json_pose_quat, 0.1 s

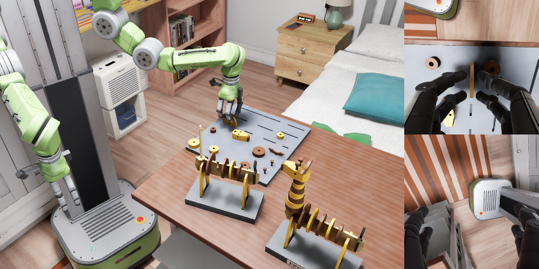R 387 -194 93, -23 0 -97, -97 1 23, 126, tips 18 -74 147, 18 74 147, -18 74 147, -18 -74 147. L 415 464 60, 0 0 -100, -25 97 0, 15, tips 18 16 147, 18 -16 147, -18 -15 147, -18 15 147. Base. Camera 1234 -314 855, -62 48 -62, 63 77 -3
{"right": {"position": [0.387, -0.194, 0.093], "rotation": [0.080, 0.700, -0.705, -0.081], "gripper": 0.126, "thumb": [0.018, -0.074, 0.147], "index": [0.018, 0.074, 0.147], "middle": [-0.018, 0.074, 0.147], "ring": [-0.018, -0.074, 0.147]}, "left": {"position": [0.415, 0.464, 0.060], "rotation": [0.002, 0.126, -0.992, 0.000], "gripper": 0.015, "thumb": [0.018, 0.016, 0.147], "index": [0.018, -0.016, 0.147], "middle": [-0.018, -0.015, 0.147], "ring": [-0.018, 0.015, 0.147]}, "base": [0.000, 0.000, 0.000]}

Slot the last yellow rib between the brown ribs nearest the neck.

{"right": {"rotation": [0.081, 0.700, -0.705, -0.081], "ring": [-0.018, -0.073, 0.147]}, "left": {"position": [0.415, 0.465, 0.056], "rotation": [0.001, 0.126, -0.992, -0.001], "gripper": 0.005, "thumb": [0.018, 0.010, 0.147], "index": [0.018, -0.010, 0.147], "middle": [-0.018, -0.010, 0.147], "ring": [-0.018, 0.010, 0.147]}}
